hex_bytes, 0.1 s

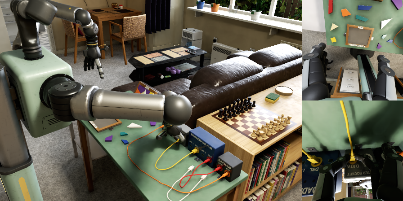R 142 806 1045, 34 89 31, -62 -4 79, 8, tips 0 -14 143, 23 78 145, 0 12 146, -23 78 145. L -308 558 1328, 0 100 0, 63 0 -78, 126, tips 0 76 145, 23 -74 147, 0 -74 147, -23 -74 147. Base. Camera 857, 0 49 87, 100 0 0

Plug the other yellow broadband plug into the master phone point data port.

800800800800800800FFF8007198738008008008009548DA8008008008008008008008008000008008008008008008008008008008008008007FB8007FD
